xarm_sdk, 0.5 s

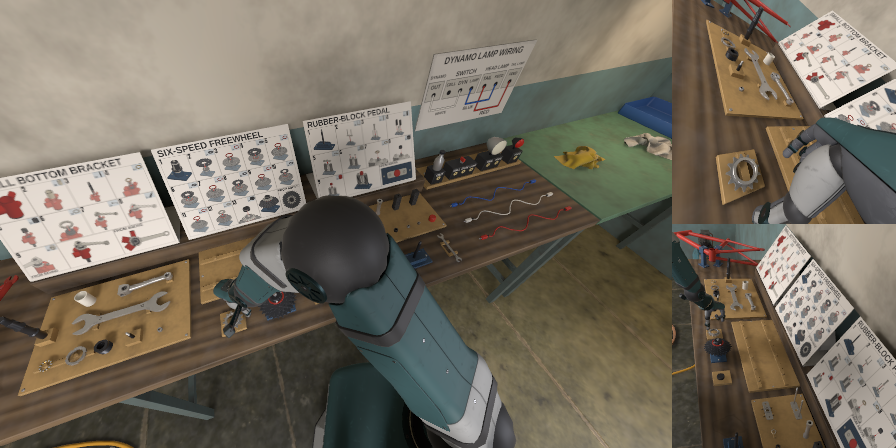R 285 486 92, 1 2 -100, 44 90 2, 47, tips 15 5 124, 15 89 125, 6 44 74. Base. Camera 16 181 796, 64 7 -77, 10 -99 0
arm.set_servo_cartesian([284.9, 486.4, 92.4, 178.9, 0.1, 153.7])
arm.set_gripper_position(412)
arm.move_thumb(15.1, 4.9, 124.4)
arm.move_index(15.4, 89.3, 125.0)
arm.move_middle(6.3, 43.6, 74.3)
base.move(0.0, 0.0, 0.0)

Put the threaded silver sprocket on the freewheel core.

arm.set_servo_cartesian([269.4, 513.7, 48.2, 178.5, -0.3, 156.0])
arm.set_gripper_position(415)
arm.move_thumb(15.1, 4.5, 124.4)
arm.move_index(15.4, 89.5, 125.0)
arm.move_middle(6.3, 43.7, 74.3)
